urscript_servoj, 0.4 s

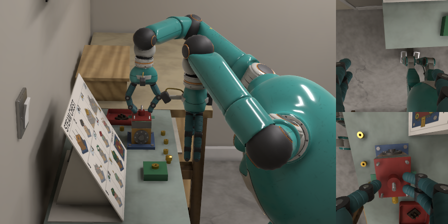R joints 140 70 -88 107 114 -91 61, 474 -155 123, 0 -1 -100, 100 9 0, 34, tips 0 -26 145, 12 25 146, -12 25 147. L joints 142 106 -67 125 -48 113 -30, 316 309 220, 0 -1 -100, 0 -100 1, 126, tips 0 75 145, 12 -74 147, -12 -74 147. Torso joints 353. Camera 350 1574 792, 2 -93 -36, -100 -4 4
servoj([2.4365, 1.2295, -1.5346, 1.8729, 1.9970, -1.5844, 1.0579]) # right
rq_move(186) # right
set_thumb([0.000, -0.026, 0.145]) # right
set_index([0.012, 0.025, 0.146]) # right
set_middle([-0.012, 0.025, 0.147]) # right
servoj([2.4866, 1.8514, -1.1741, 2.1834, -0.8461, 1.9770, -0.5196]) # left
rq_move(0) # left
set_thumb([0.000, 0.075, 0.145]) # left
set_index([0.012, -0.074, 0.147]) # left
set_middle([-0.012, -0.074, 0.147]) # left
set_torso([0.353])

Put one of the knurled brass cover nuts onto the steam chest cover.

servoj([2.5024, 1.2225, -1.5358, 1.8176, 2.0464, -1.6389, 1.0327]) # right
set_index([0.012, 0.026, 0.146]) # right
servoj([2.4882, 1.8497, -1.1730, 2.1816, -0.8451, 1.9789, -0.5182]) # left
